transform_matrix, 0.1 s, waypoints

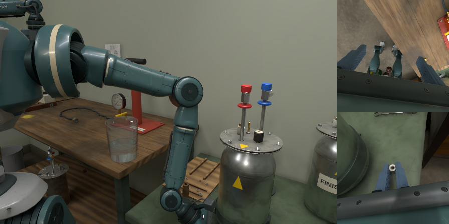R -86 -623 683, -29 -71 -64, -93 36 2, 13. L 484 27 1175, 0 0 -100, 0 -100 0, 110. Base. Camera -553 -408 1231, 95 -11 -29, -11 -99 0
right matrix: -0.220 -0.933 -0.286 -0.086 -0.601 0.360 -0.713 -0.623 0.768 0.016 -0.640 0.683; gripper: 0.013
left matrix: 1.000 0.000 0.000 0.484 0.000 -1.000 0.000 0.027 0.000 0.000 -1.000 1.175; gripper: 0.110
base: 0.000 0.000 0.000

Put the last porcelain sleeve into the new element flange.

right matrix: -0.222 -0.932 -0.285 -0.086 -0.604 0.361 -0.711 -0.623 0.766 0.014 -0.643 0.703; gripper: 0.000
left matrix: 1.000 0.000 0.000 0.484 0.000 -1.000 0.000 0.027 0.000 0.000 -1.000 1.174
